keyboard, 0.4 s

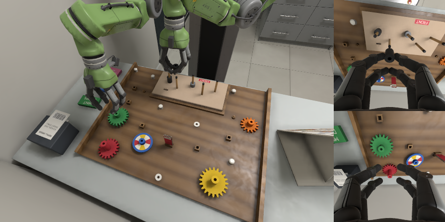R -235 439 319, -9 97 -24, 94 0 -35, 34, tips 18 -25 146, 18 25 146, -18 24 146, -18 -24 146. L -11 433 466, -5 98 -17, 96 0 -27, 16, tips 18 16 146, 18 -16 146, -18 -7 143, -18 6 143. Base. Camera 596, -8 84 54, 100 9 0

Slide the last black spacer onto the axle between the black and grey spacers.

L> f24 w1 x15
